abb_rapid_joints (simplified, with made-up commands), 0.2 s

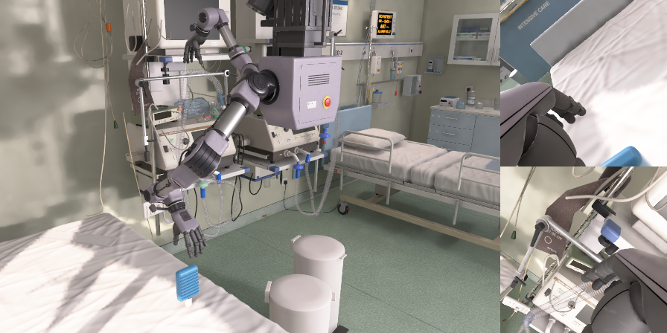R joints 88 -23 62 164 114 -168, 619 56 876, 0 0 -100, 100 0 0, 96, tips 15 -12 123, 26 105 124, 5 106 125, -16 106 122, -40 102 103. L joints -30 54 88 -127 95 -2, 114 487 244, 0 0 -100, 100 -1 0, 96, tips 15 12 123, 26 -105 124, 5 -106 125, -16 -106 122, -40 -102 103. Torso joints 727. Base. Camera -1026 1216 972, 70 -65 -30, -68 -73 0
T_ROB_R: MoveAbsJ [88.0,-23.2,61.9,163.9,114.3,-168.4], v10, fine, tool0;
T_ROB_R: g_MoveTo 96.0;
T_ROB_R: Set_thumb [15.0,-12.0,123.1];
T_ROB_R: Set_index [25.9,105.4,124.4];
T_ROB_R: Set_middle [5.0,106.3,125.3];
T_ROB_R: Set_ring [-16.1,106.2,121.7];
T_ROB_R: Set_little [-39.7,102.0,103.2];
T_ROB_L: MoveAbsJ [-30.4,53.9,88.3,-126.6,95.5,-1.7], v10, fine, tool0;
T_ROB_L: g_MoveTo 96.0;
T_ROB_L: Set_thumb [15.0,12.0,123.1];
T_ROB_L: Set_index [25.9,-105.5,124.4];
T_ROB_L: Set_middle [5.0,-106.2,125.3];
T_ROB_L: Set_ring [-16.1,-106.3,121.7];
T_ROB_L: Set_little [-39.7,-102.0,103.2];
Set_torso [726.9];
Set_base [0.0,0.0,0.0];

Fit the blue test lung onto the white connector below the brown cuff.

T_ROB_L: MoveAbsJ [-30.5,54.0,88.2,-126.3,95.4,-1.7], v10, fine, tool0;
T_ROB_L: Set_thumb [15.0,11.9,123.1];
T_ROB_L: Set_index [25.9,-105.4,124.4];
Set_base [0.0,-0.1,0.0];
